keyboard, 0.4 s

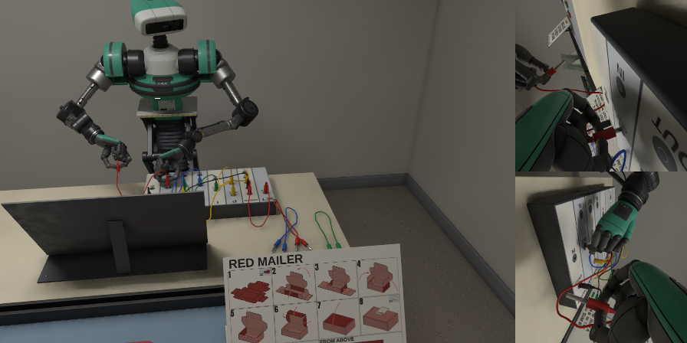R -503 770 1433, 23 66 -72, 96 -2 30, 2, tips 17 34 106, 18 57 107, 7 45 62, -10 43 56, -22 42 51. L -337 836 1450, 12 47 -87, 99 -1 13, 2, tips 17 -34 106, 18 -56 108, 6 -45 62, -10 -43 56, -22 -42 51. Base. Camera 924, 0 48 88, 100 0 0

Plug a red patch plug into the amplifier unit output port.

R> x2 L> f11 x2
